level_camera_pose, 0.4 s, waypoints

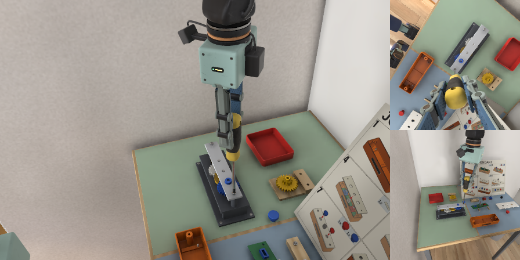R 34 404 475, 0 100 0, 42 0 91, 31. Base. Camera 652, -5 64 77, 100 7 0
R509601369500600500542500591031 B500500500

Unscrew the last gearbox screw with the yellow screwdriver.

R508602367500600501453500588026
